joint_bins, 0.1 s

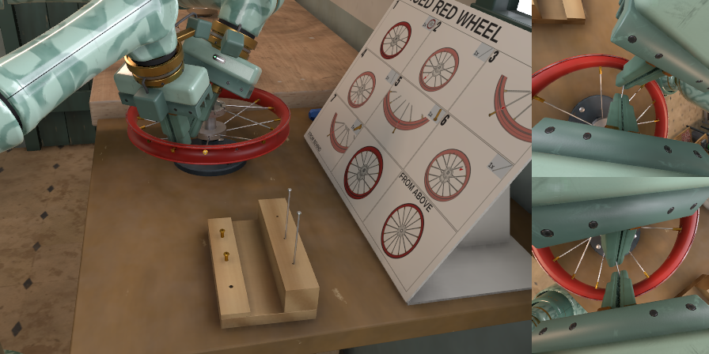R joints 91 -4 -67 71 -140 107 133, 537 132 76, 4 34 -94, 99 -11 0, 3. L joints 98 37 -79 77 -106 118 96, 540 168 79, -33 -38 -86, -94 2 35, 0. Torso joints 223. Base. Camera 806 -490 406, -19 84 -50, 97 24 3

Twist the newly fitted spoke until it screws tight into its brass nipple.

128 128 128 128 128 128 128 0 123 137 135 147 123 111 135 1 128 128 128 128
